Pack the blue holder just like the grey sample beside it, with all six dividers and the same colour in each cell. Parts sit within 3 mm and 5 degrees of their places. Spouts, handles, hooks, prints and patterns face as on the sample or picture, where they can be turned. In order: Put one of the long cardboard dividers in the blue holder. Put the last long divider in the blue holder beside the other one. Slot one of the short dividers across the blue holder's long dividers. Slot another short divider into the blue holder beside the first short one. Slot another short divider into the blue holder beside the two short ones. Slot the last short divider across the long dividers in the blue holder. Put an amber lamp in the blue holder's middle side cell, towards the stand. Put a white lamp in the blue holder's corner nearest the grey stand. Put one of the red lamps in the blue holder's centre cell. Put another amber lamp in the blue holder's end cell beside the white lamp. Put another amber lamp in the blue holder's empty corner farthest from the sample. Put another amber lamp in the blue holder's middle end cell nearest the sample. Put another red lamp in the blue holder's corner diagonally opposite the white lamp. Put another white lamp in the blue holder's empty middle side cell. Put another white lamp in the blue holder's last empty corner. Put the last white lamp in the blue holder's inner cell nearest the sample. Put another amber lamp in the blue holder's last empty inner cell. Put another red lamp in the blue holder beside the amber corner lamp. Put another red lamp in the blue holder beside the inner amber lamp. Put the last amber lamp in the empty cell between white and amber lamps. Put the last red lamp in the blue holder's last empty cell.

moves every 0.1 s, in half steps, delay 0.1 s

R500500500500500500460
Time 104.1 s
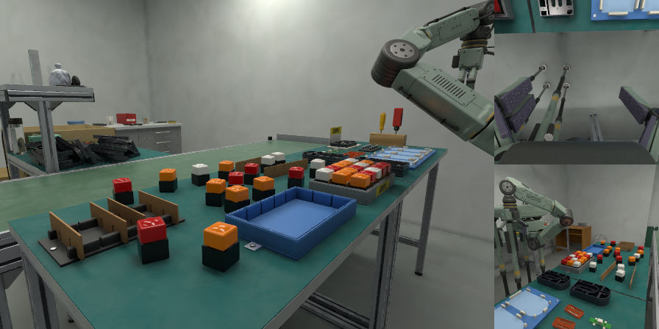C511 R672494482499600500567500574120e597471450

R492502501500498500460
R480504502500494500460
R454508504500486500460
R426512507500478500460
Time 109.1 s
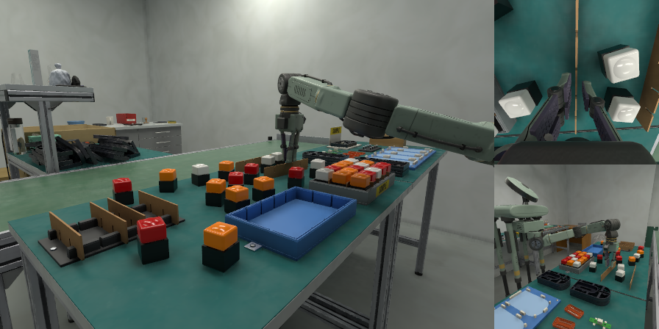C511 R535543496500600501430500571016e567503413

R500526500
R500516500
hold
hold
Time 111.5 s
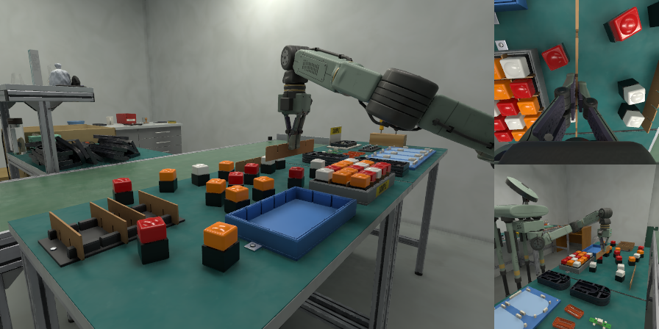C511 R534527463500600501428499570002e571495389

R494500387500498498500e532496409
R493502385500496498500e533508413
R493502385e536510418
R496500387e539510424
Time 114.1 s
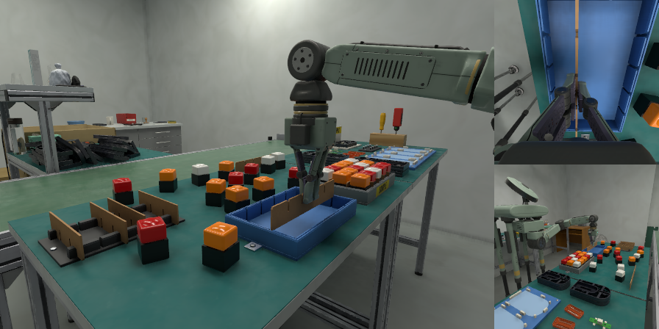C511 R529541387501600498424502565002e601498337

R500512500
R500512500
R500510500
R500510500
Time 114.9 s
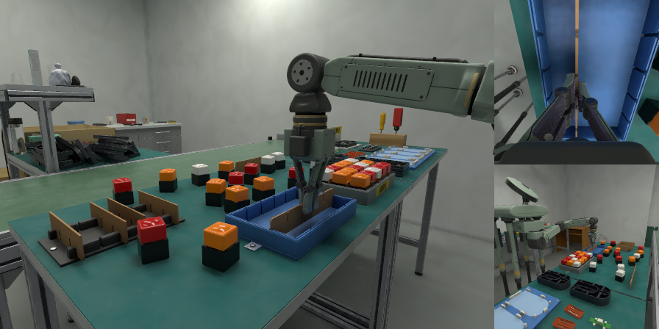C511 R529546387501600498424502565002e601501336

hold
hold
hold
R500500500500500500511
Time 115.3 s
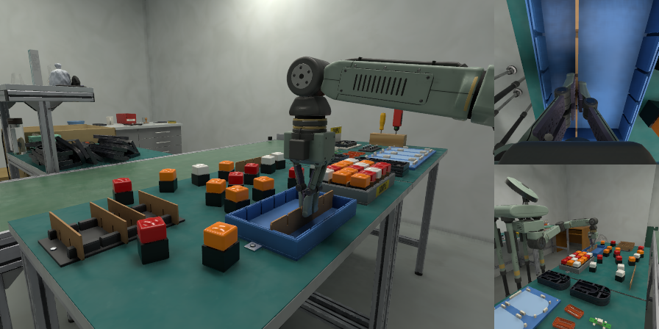C511 R529547387501600498424502565002e601501336

hold
hold
hold
R500494500
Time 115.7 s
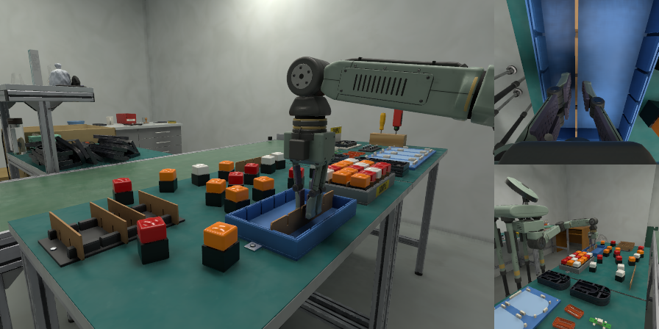C511 R529547387502600498424502565017e601502336

R500480500e503484504
R500460500e501474508
R500436500e500466512
R500430500
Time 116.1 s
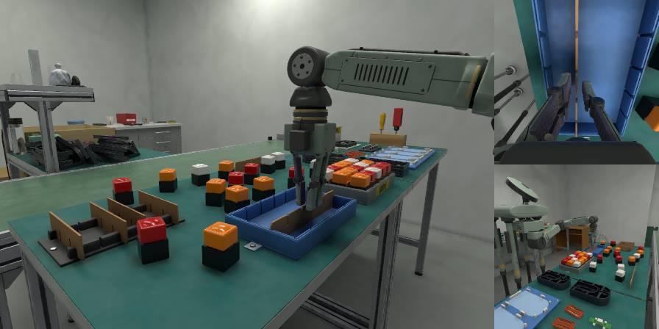C511 R529541387502600498424502565017e601499337

R500446500
R500466500
hold
hold
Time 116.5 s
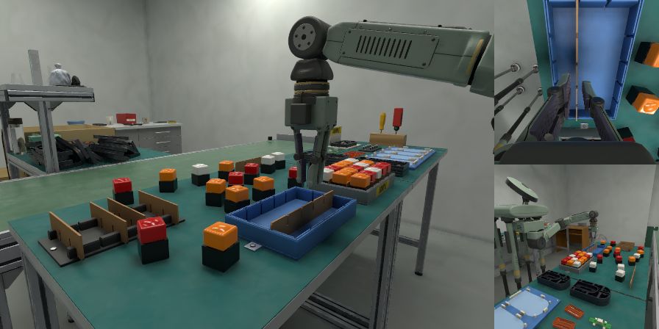C511 R529531387501600498424502565017e601493339

hold
R500500500 B501501500
B503506500
B507513500
B511521500
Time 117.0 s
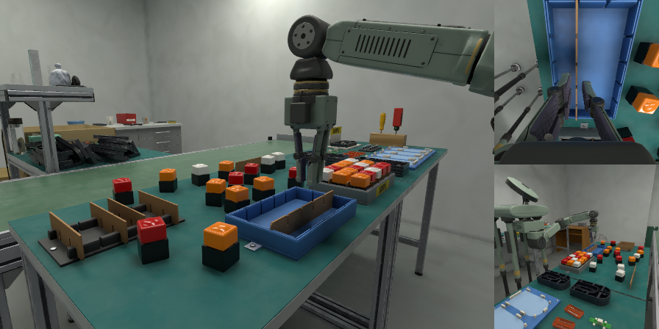C511 R529531387501600498424502565017e600493339

B515528501
B518533501
B520536501
B522539500
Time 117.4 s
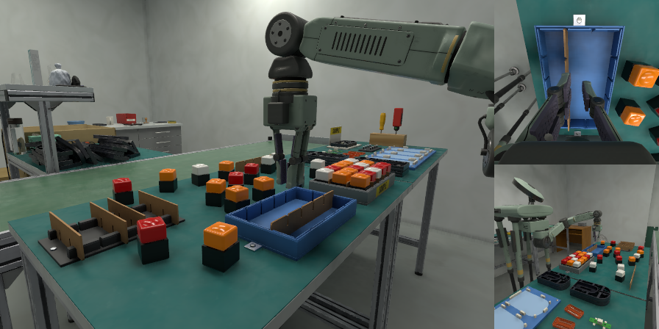C511 R517531382501600498424502565017e589493335

B522541500
B521540501
B521538501
B520535501
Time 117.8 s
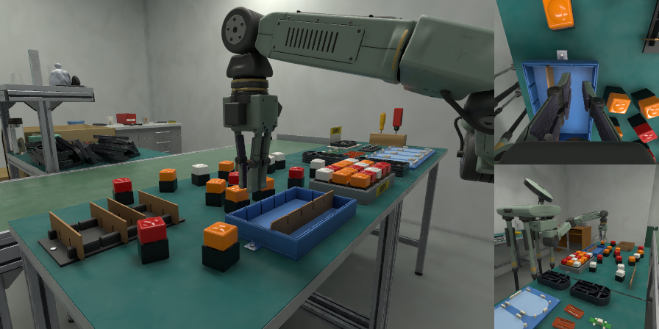C511 R499531375501600498424502565017e571493328

B517530500
B513525500
B509517500
B505510500
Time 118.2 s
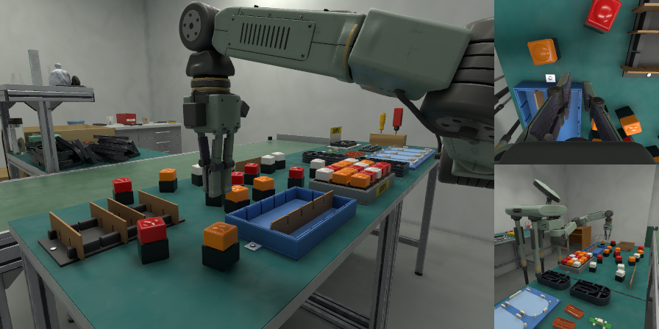C511 R484531370502600498424502565017e556493323

hold
hold
hold
hold
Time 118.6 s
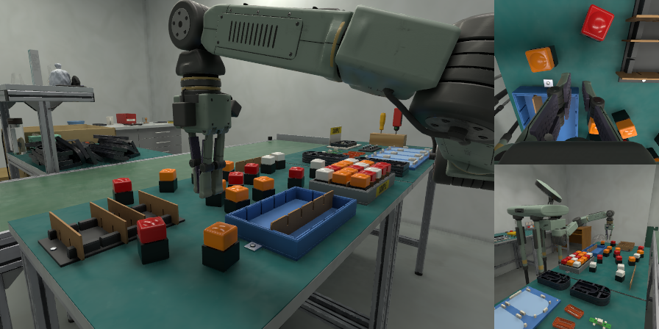C511 R482531369502600498424502565017e554493322

hold
hold
R502500512
R505500530
R510500557
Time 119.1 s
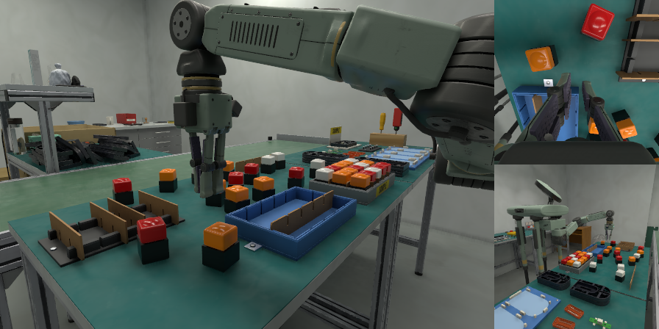C511 R482531370502600498424502564017e554493322

R515500581
R517502596e472486534
R519502606e467484541
R520502610e464486547
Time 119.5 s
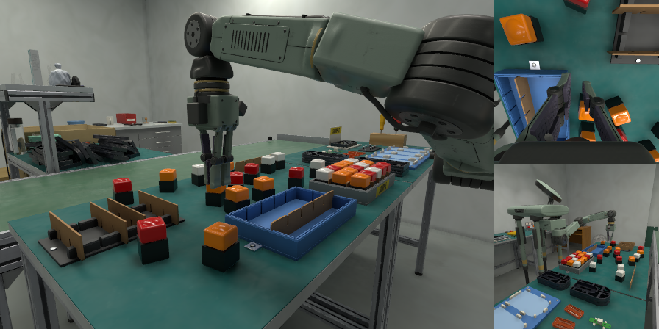C511 R485531385501600498424502565017e549492327

R519502606502500500500e462490550
R520502608e463490553
R520500608e462488560
R520502608e463490564
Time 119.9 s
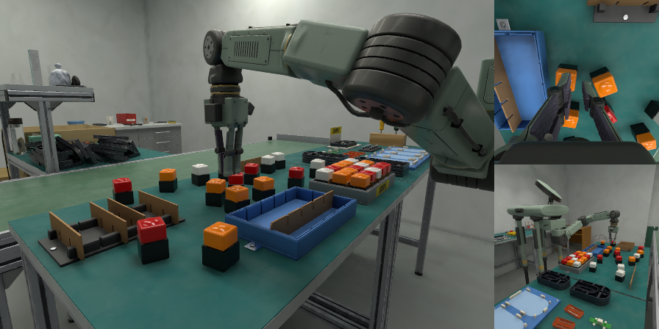C511 R489532409501600498424502565017e540489338

R520500608e465490567
R520500610e466492573
R520502608e469494577
R522502610502500502500e472494580
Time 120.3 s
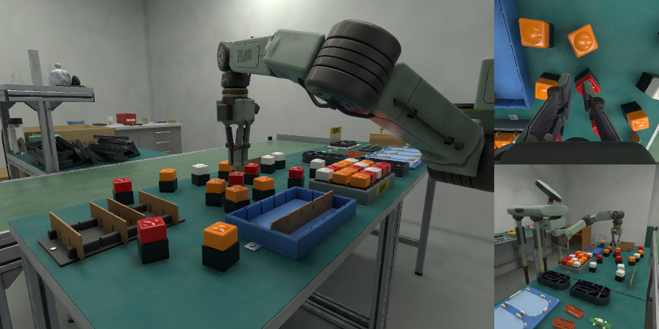C511 R493532432501600498424502564017e533487353

R519502606e476496582
R520500608e479496587
R520502610e482498593
R520502610e489500596
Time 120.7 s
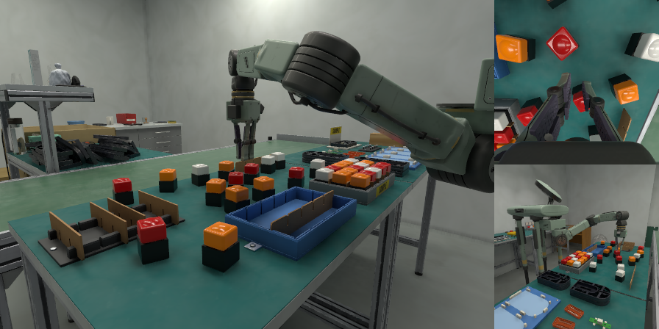C511 R497532455501600499423501564017e527486372

R520502608e493506595
R519500606e499506596
R520502608e504506601
R520504608502500502500e510508602
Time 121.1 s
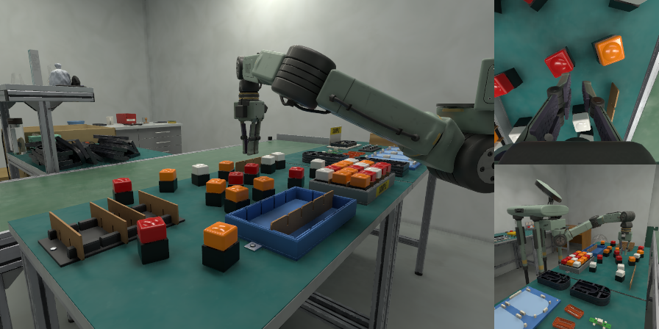C511 R502533479501600499424501564017e525486393

R520506610e517512603
R520508608e524518608
R517514605e529524606
R516524599e534526599
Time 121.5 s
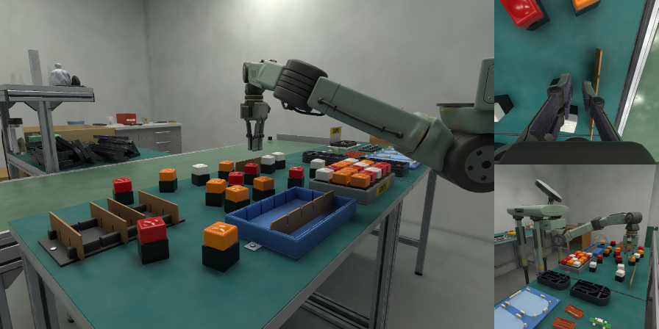C511 R506533502501600499423501564017e529489416

R513530583
R510532553
R502528524
R497518507502500502500
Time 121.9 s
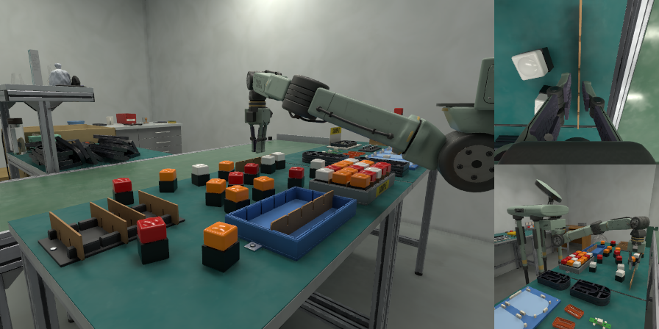C511 R509539519501600499424501565017e536494435

R498506500
hold
hold
R498508498
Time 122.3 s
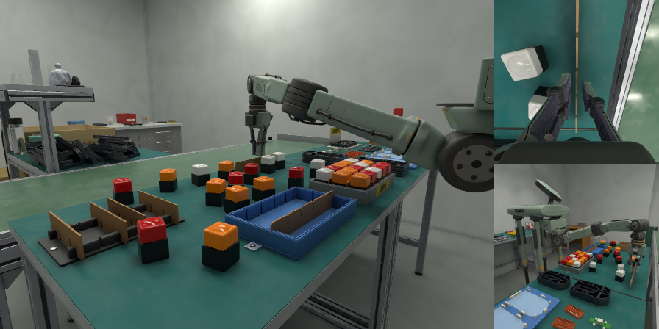C511 R509541520500600500424500564017e535495434

R498518498
R498532498
R500536500500500500492
R500530500
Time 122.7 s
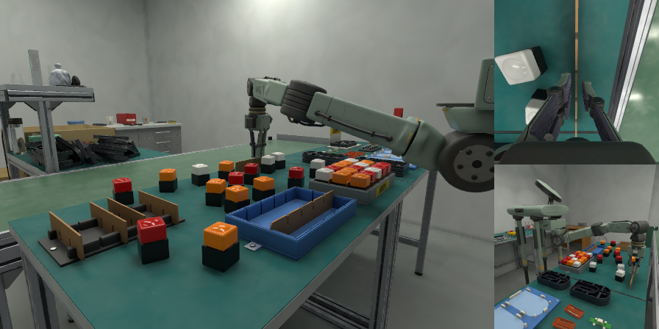C511 R509545520500600500424500565017e534497433

R500518500
R500508500
R500504500
hold
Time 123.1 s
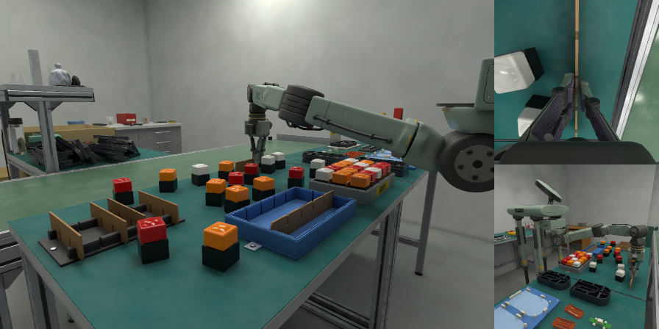C511 R509549520500600500424500564008e533499433

R500500500500500500492
hold
hold
hold
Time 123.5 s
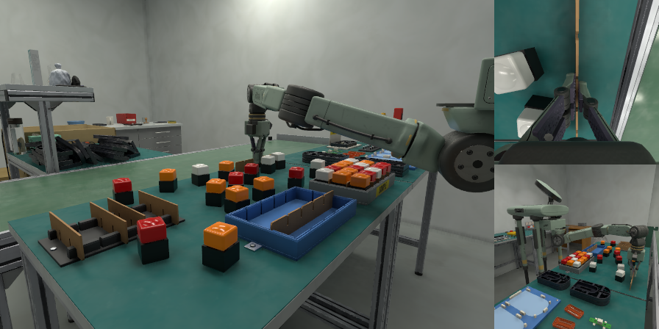C511 R509549520500600500424500564003e533499433

hold
hold
hold
hold
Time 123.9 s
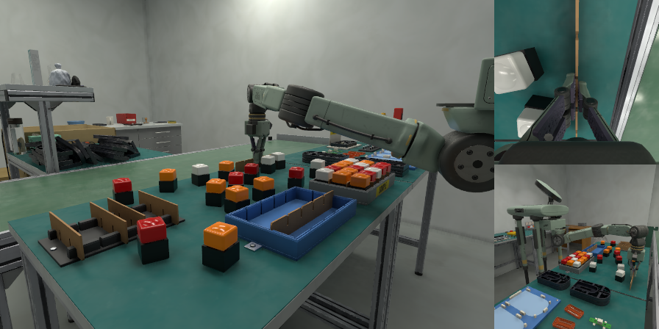C511 R509549520500600500424500564002e533499433

R500488500
R500470498e508480501
R502442489e509468494
R502422477e507460484
R504416453e496454458
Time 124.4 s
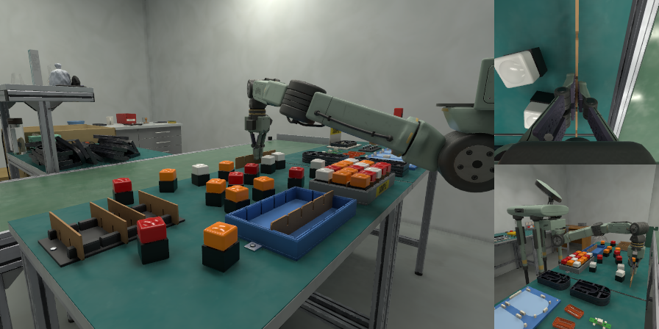C511 R509543519500600500424500565002e534496433

R506426432e486454433
R508444409e477458405
R510466397e474468391
R510486388e469490386
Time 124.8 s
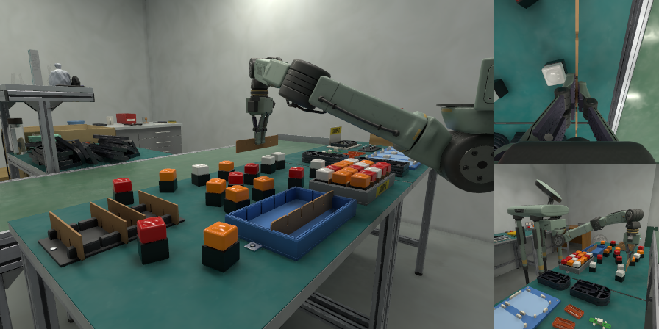C511 R510528505499600501424499565002e531486419

R510496386e470510388
R510500386e479510386
R508502389e493502392
R508502387e502498390
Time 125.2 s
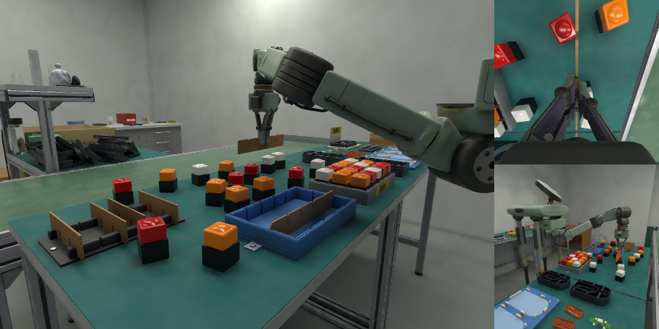C511 R512526482499600501424499565002e526485394

R510500388e509502391
R510500386e515504392
R510502388e520508395
R510502386e525512394
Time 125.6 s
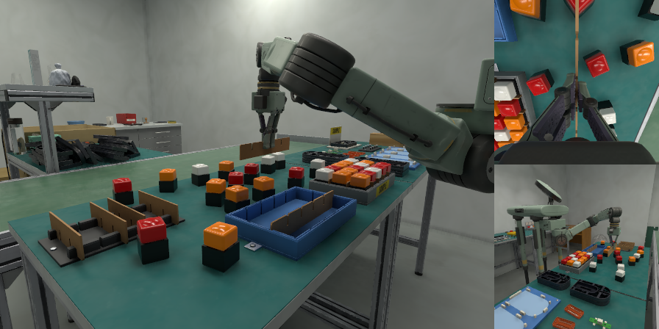C511 R514526458499600501424499565002e527485371

R510502388e531516401
R510502386e539518399
R510502388e551508401
R510504388e558510404
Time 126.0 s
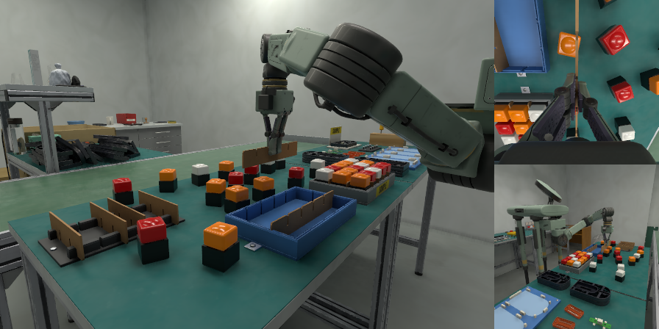C511 R516526434499600501424499564002e534488348

R510508388e559522408
R508516389e558534414
R509524391e570528416
R508536407e565528431
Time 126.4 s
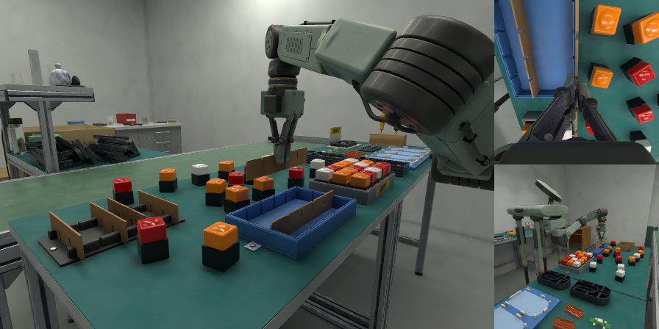C511 R519528411499600501424499564002e547493328

R507546428e559518447
R502546457e547498467
R501534482e528490485
R500518498
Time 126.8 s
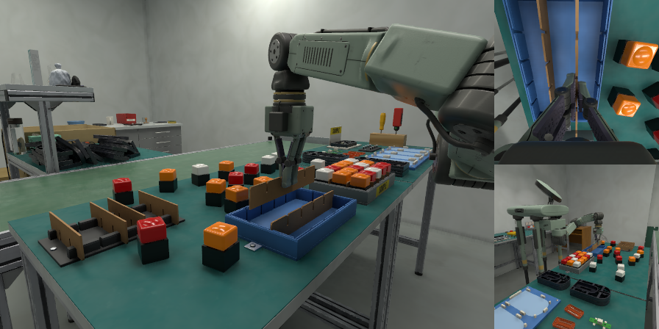C511 R520537395500600500424500564002e560496316

R500506500
hold
hold
hold
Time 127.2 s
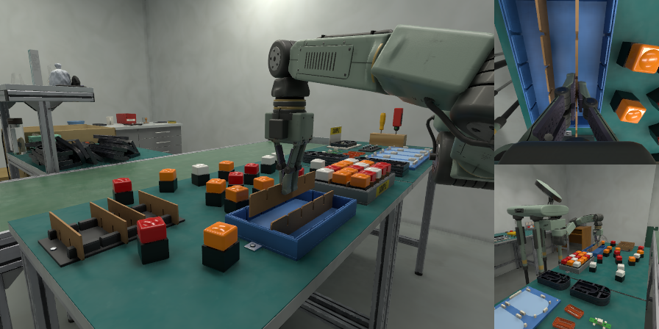C511 R520539395500600500424500564002e561495316

R500502500498502498500
R500506498497502496500
R500508498
R500510500500500498500
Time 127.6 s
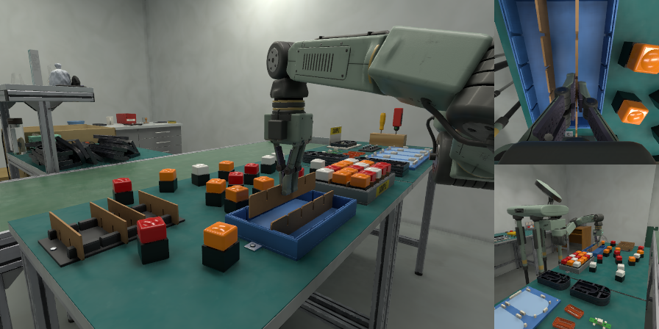C511 R520539394502600499424502565002e560495316

R500512500
R500512500
R502512500
R500498500
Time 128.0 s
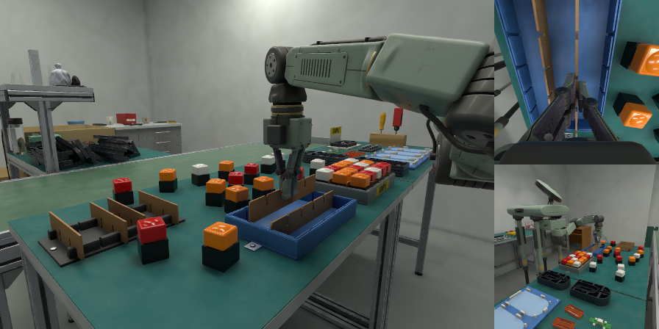C511 R520542394503600500424502565002e560497316

hold
hold
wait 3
R502502500
R502506500
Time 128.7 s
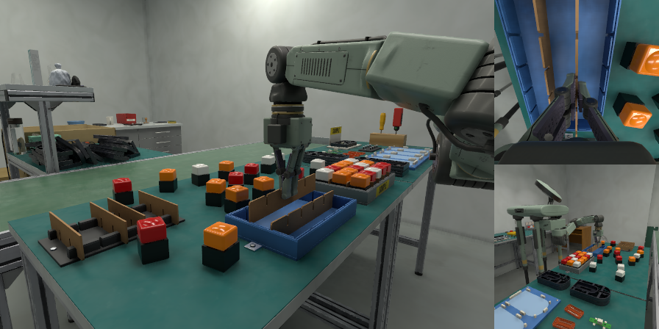C511 R520541394502600499424502565002e560496316

R500510500
R500512500
R500498500
hold
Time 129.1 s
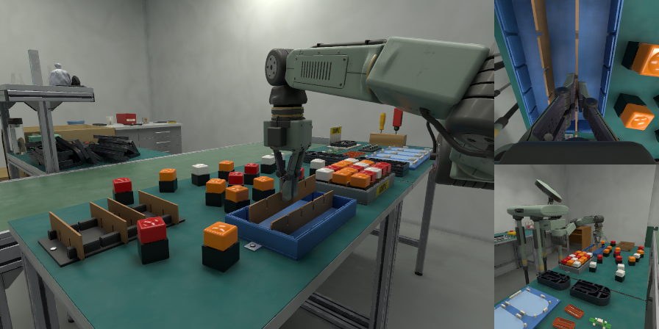C511 R520543394503600500424502565002e560498316

hold
hold
hold
hold
R500488500
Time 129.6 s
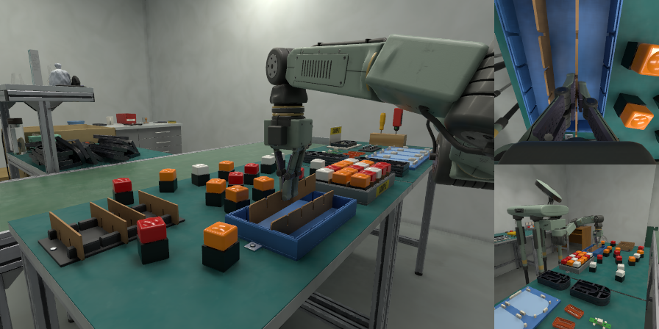C511 R520542394502600499424502565002e560497316

R500478500
R500474500
R500478500
R500486500
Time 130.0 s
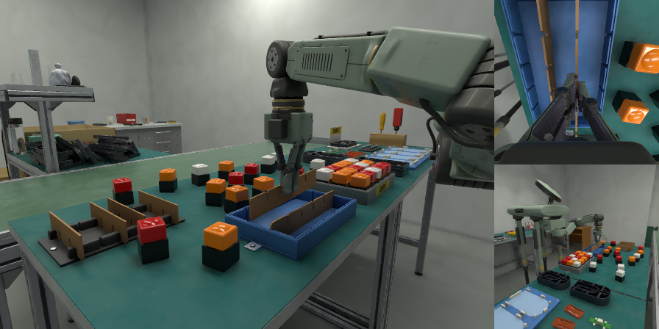C511 R520538394502600499424502565002e560495317

hold
hold
hold
R498506500494500503500
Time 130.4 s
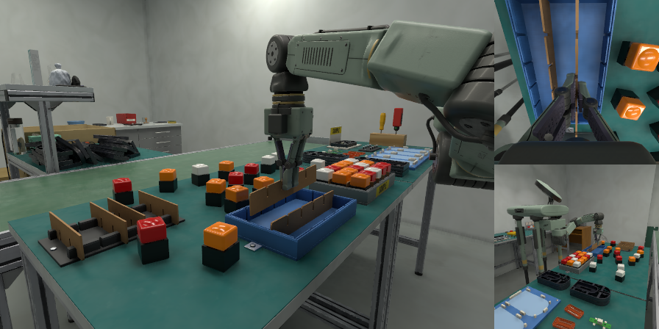C511 R520536394502600499424502565002e560495317

R496512499489500506500
R496514499491500506500
R498512498494500503500
R500510498
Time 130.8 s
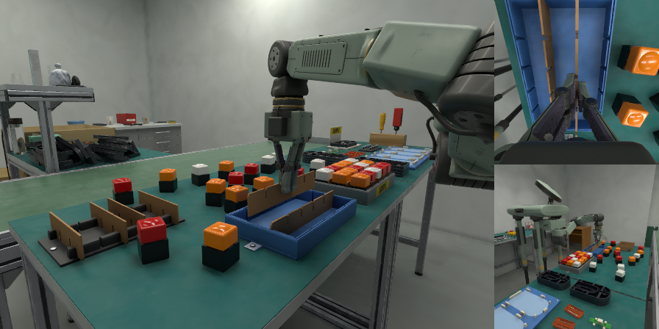C511 R519539394499600493424504565002e559493318

R500504500
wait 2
R500500500
R502502500500498500500
R502506500
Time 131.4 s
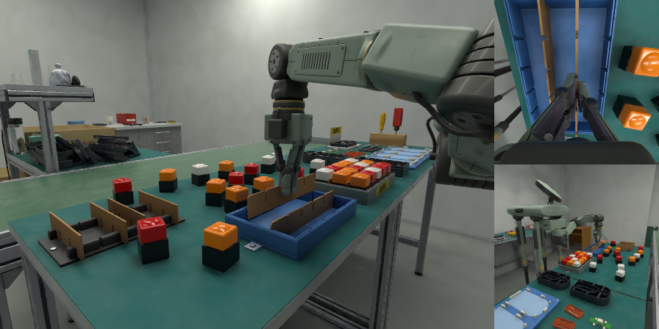C511 R520539394499600492424504565002e559493318

R500510500
R500512500
R500512500
R500510500
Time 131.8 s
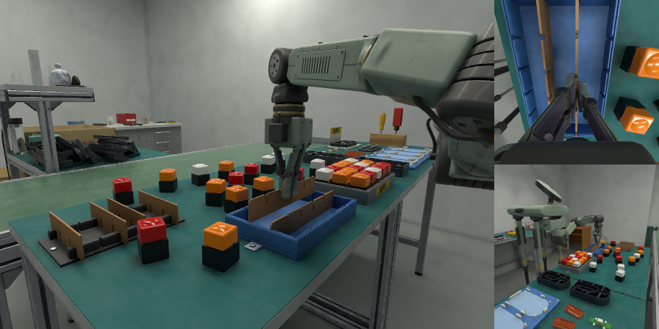C511 R520542394499600492424504564002e559494318

R502512500
R502512500
R500512500
R500496500500500500500
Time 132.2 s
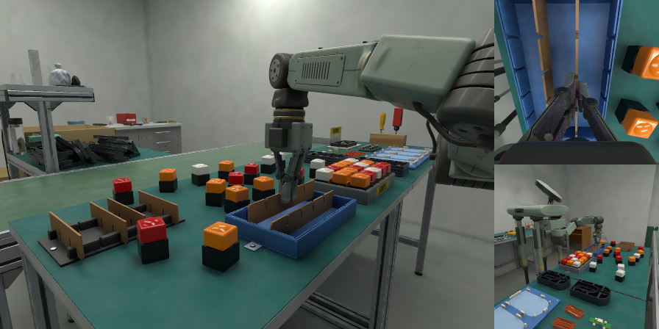C511 R520544394498600493424504565002e558495318

hold
hold
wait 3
R500502498
R500506498
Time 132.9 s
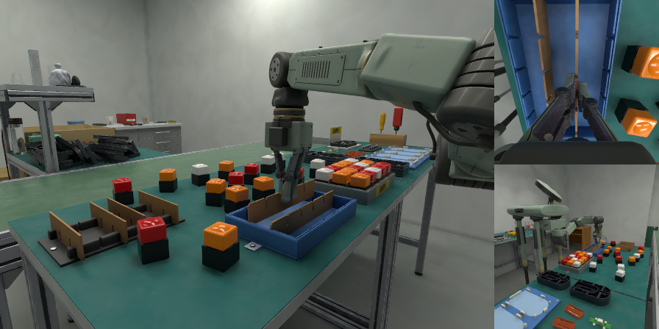C511 R520543394498600493424504565002e558495318

R500510498500498498500
R502512500
R502512500
R502512498
